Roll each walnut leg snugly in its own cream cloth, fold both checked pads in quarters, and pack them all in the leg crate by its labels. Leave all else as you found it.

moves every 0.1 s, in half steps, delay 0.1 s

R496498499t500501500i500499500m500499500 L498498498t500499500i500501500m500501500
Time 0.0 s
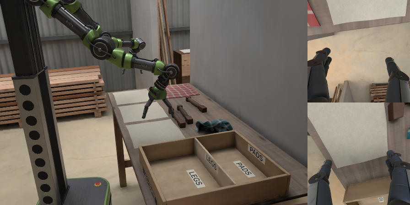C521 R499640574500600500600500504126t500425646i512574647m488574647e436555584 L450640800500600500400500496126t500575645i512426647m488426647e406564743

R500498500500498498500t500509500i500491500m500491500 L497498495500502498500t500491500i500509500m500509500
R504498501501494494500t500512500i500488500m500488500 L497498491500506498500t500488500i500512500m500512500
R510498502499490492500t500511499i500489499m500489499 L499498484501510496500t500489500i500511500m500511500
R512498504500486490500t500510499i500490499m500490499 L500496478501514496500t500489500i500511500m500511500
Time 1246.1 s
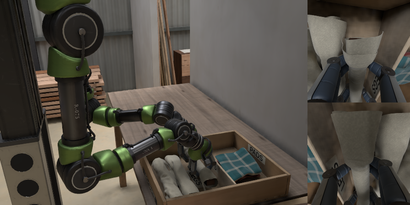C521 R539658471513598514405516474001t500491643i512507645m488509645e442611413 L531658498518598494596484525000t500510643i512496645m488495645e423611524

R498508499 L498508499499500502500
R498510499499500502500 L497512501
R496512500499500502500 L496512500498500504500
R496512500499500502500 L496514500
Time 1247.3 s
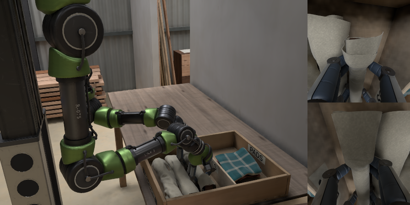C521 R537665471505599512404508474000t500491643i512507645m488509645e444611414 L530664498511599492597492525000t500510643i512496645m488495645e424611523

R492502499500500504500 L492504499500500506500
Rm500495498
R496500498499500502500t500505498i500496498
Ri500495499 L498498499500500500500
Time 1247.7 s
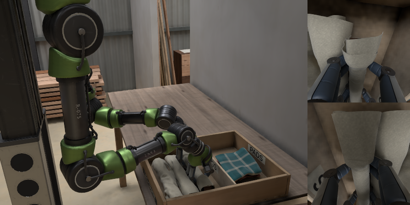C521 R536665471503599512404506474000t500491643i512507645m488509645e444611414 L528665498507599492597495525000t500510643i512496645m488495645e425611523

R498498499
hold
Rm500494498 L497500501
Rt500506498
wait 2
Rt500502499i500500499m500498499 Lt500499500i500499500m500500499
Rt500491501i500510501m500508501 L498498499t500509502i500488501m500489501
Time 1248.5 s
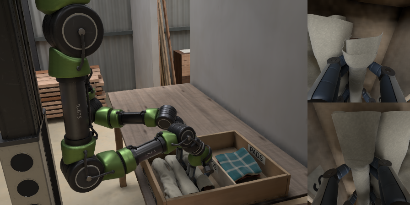C521 R536665471502599511404505474000t500491643i512507645m488509645e444611414 L528665498507599492597495525000t500510643i512496645m488495645e425611523

Rt500483502i500519501m500516501 Lt500517503i500479502m500480502
Rt500482502i500519502m500517501 Lt500517503i500479502m500480502
Rt500487501i500518501 Lt500511501i500481501m500486501
Ri500514501 Li500485501m500494500
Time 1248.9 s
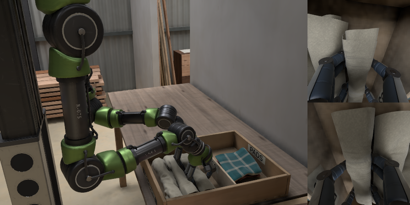C521 R536665471502599511404505474031t500474645i512520646m488524646e444611414 L529665498508599492597495525031t500526646i512479646m488476647e425611523

Rt500499500i500512501m500502500 Li500488501
Ri500510501 Li500491501
R496500500
R496498500t500504499i500499501m500497500 L496500500
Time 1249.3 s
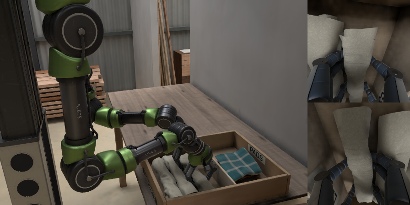C521 R536665471502599511404505474040t500471646i512529646m488527646e445611414 L529665497507599492597495525040t500528646i512470646m488473647e425611523

Rt500508498i500493500m500493499 L497498501i500493501
R498496499t500510497i500490499m500492498 Lt500496499i500501500m500503499
Rt500507498 Lt500492498i500506500m500506499
Rt500504500i500496500 L498498499t500489497i500510499m500509498
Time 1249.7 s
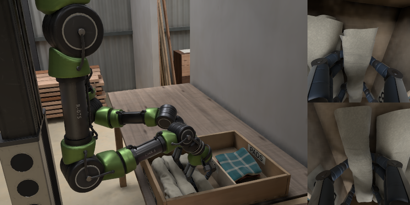C521 R536665471502599511404505474030t500477644i512524646m488524646e444611414 L529665498507599492597495525038t500526645i512468646m488474646e425611523

Rt500502500i500499500m500497499 Lt500493498m500506499
Rt500501500m500497500 L498496499t500496499
R498496499 L500496500t500498500i500501500
Rt500500501i500501500m500498500 L500496500t500500501i500499501m500503500
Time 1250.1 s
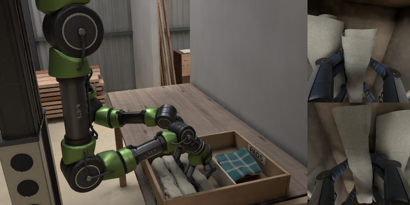C521 R536664471502599511404505474029t500477644i512523646m488524646e444611414 L529665498507599492597495525028t500521644i512476645m488477646e425611523

Lt500500501m500502500
R499498502i500501501
hold
hold
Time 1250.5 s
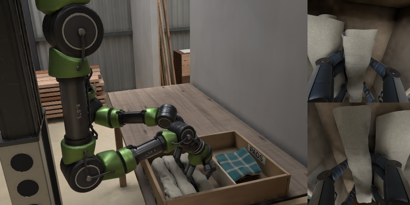C521 R536664471502599511404505474030t500476646i512524646m488524646e444611414 L529664498507599492597495525029t500522645i512475646m488477646e425611523

Ri500499500
R498498499m500498500 Lt500500501i500499500
hold
hold
Lt500499499m500502500
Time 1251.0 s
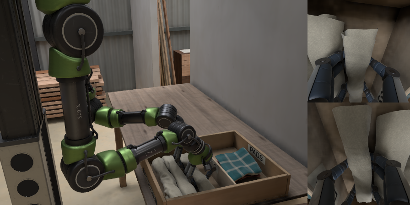C521 R536664471502599511404505474030t500476646i512524647m488523647e445611414 L529664498507599492597495525030t500523646i512474646m488477646e425611523

Li500501500
hold
Rt500498500i500502500m500501500 Lt500502500i500499500m500499500
Rt500495500i500505500m500504500 Lt500506500i500497500m500495500
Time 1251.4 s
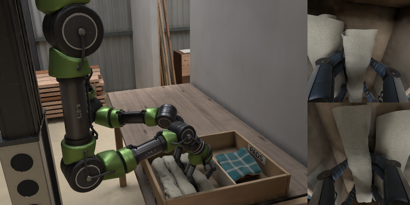C521 R536664471502599511404505474030t500476646i512524647m488523647e445611414 L529664498507599492597495525030t500523645i512475646m488477647e425611523

Rt500494500i500506500m500506500 Lt500507500i500496500m500493500
Rt500495500
Lt500503500i500498500
hold
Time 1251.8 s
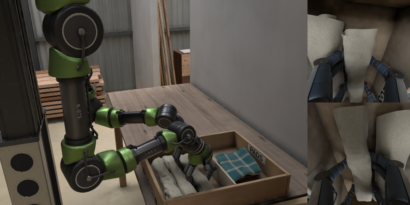C521 R536664471502599511404505474042t500470646i512529647m488529647e445611414 L529664498507599492597495525042t500530645i512471647m488471647e425611523

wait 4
R498496499 L497496501
R498494499 L497494501
R498492499 L498492499
R498490499 L498490499
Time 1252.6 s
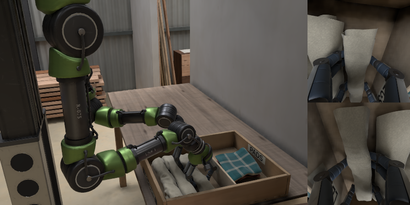C521 R537664471502599511404505474043t500469646i512530647m488529647e445611414 L529664498507599492597495525043t500530645i512471647m488470647e425611523

R497488501 L500486500
R497484501 L500484500
R499480502 L500480500
R500476500 L498478499
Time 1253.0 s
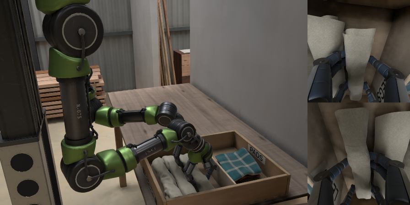C521 R536662471502599511404505474043t500469646i512530647m488529647e445611414 L529662498507599492597495525043t500531645i512471647m488470647e425611523

R498474499 L498474499
R498472499 L498470499
R498468499 L498466499
R498466499 L497466501
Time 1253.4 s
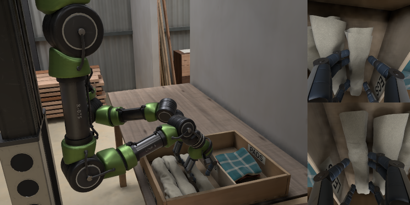C521 R537657471502599511404505474043t500469646i512530647m488529647e445611415 L529658498508599492597495525043t500531645i512471647m488470647e425611523

R498464499 L497466501
R498468499 L497470501
R497474501 L498474499
R497482501 L498482499
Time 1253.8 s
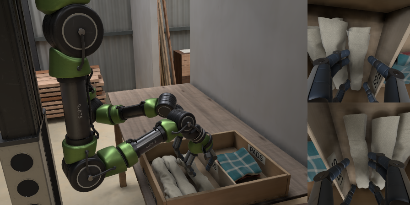C521 R537652471502599511404505474043t500469646i512530647m488529647e445611415 L529652498508599492597495525043t500531645i512471647m488470647e426611523

L498488499
hold
hold
R498498499
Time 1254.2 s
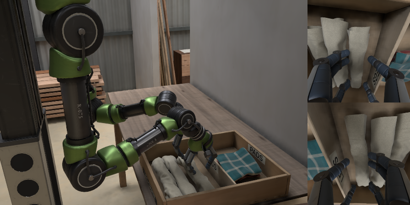C521 R536650471502599511404505474043t500469646i512530647m488529647e446611415 L529650498507599492597495525043t500531645i512471647m488470647e426611523

hold
Rt500498500i500502500m500502500 Lt500503500i500497500m500497500
R498492499t500489500i500510500m500511500 L497492501t500511500i500489500m500489500
R498484499500502500500t500481500i500518500m500519500 L497482501500498500500t500519500i500481500m500481500
R496472498t500476500i500525500m500525500 L494466504t500524500i500475500m500476500
R495460496499504502500t500476500i500525500m500524500 L491452507499496502500t500524500i500476500m500476500
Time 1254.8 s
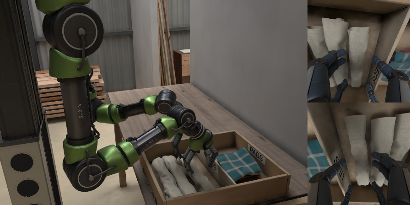C521 R536649471502599511403505475070t500456646i512542647m488543647e446611415 L529649498507599492597495525070t500544646i512457647m488457647e426611523

R494450493499506502500t500484499m500516499 L487440512499494502500
R494442489499506502500 L485434515497492501500m500492499
R493442484499508502500 L481436520497492501500
R492444482501508503500 L479442526497492501500
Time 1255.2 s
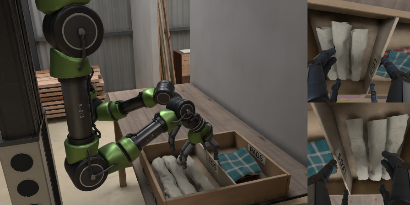C521 R536641469502599511403504478109t500436645i512562647m488562647e447611416 L527639500507599491596496529109t500564646i512438647m488438647e427611523

R492450477501510503500 L474450532498492504500
R492452473501512503500 L472454538498492504500
R493456465501514503500 L470458546497492501500
R493458458501514503500 L467460554497492501500
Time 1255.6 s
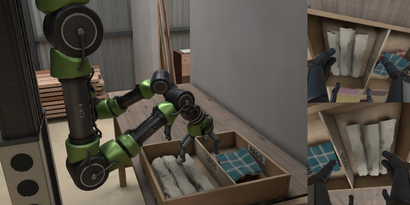C521 R535632465501599512401503484110t500436645i512563647m488563646e448611416 L523631505506599490594497533110t500564646i512437647m488437646e426611523

R492462451501514503500 L465462559497492501500
R492464445501514503500 L463466565497492501500
R493466439501514503500 L460470572499492502500
R492470434501514503500 L456474577499492502500
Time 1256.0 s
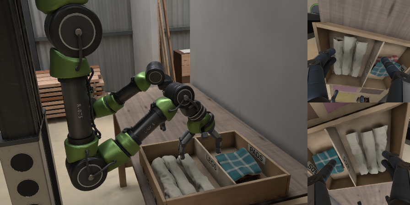C521 R534626457501599513400502492110t500436645i512563647m488563646e447611416 L517625515507599488593498538110t500564646i512437647m488437646e423611524

R492474434501512503500 L456480577499494502500
R493480437502512501500 L460486572497494501500
R493486448 L467492560
R495492459500506500500 L475496546499496502500
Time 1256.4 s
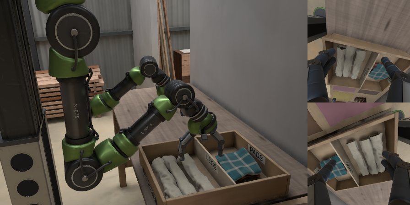C521 R533622446501599514400501499110t500436645i512563647m488563646e445611416 L511622528506599487591500541110t500564646i512437647m488437646e418611524

R497494475499504502500 L484498528
hold
hold
hold
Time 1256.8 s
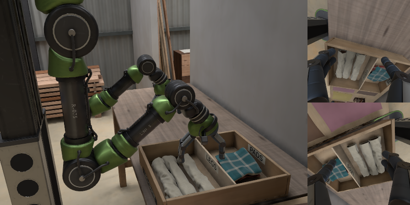C521 R533621442500599514400500501110t500436645i512563647m488563646e444611416 L508621533506599487591500542110t500564646i512437647m488437646e416611524

hold
hold
hold
hold
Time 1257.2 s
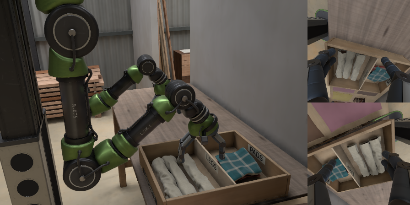C521 R533621442500599514400500502110t500436645i512563647m488563646e444611416 L508621533506599487591500542110t500564646i512437647m488437646e416611524

hold
hold
hold
hold
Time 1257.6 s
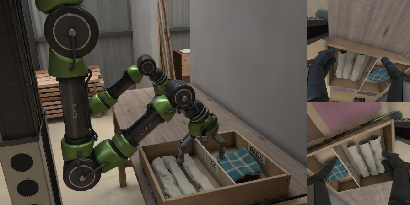C521 R533621442500599514400500502110t500436645i512563647m488563646e444611416 L508621533506599487591500542110t500564646i512437647m488437646e416611524

done
